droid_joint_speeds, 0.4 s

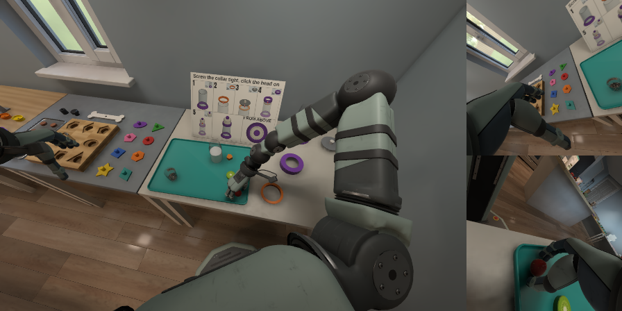R joints 122 35 23 122 4 -20 -116, 347 -126 17, -1 0 -100, -23 97 0, 42, tips 13 12 105, 20 67 106, 5 67 105, -8 34 55. L joints 161 54 47 118 69 -11 -31, 462 279 299, 0 -1 -100, -100 0 0, 81, tips 13 10 103, 18 -89 104, 3 -89 105, -11 -90 102. Torso joints 669. Base. Head -20 54. Camera 122 -25 612, 55 -20 -81, -34 -94 0

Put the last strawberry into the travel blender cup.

[0.02, 0.02, -0.01, 0.02, -0.01, 0.02, -0.02, 0.70, -0.001, 0.027, 0.000, 0.000, -0.028, 0.000, 0.000, -0.029, 0.000, 0.000, 0.000, 0.000, 0.00, 0.00, 0.00, 0.00, 0.00, 0.00, 0.00, 0.00, 0.000, 0.000, 0.000, 0.000, 0.000, 0.000, 0.000, 0.000, 0.000, 0.000, 0.000, 0.000, 0.000, 0.000, 0.000, 0.000, 0.00, 0.00]
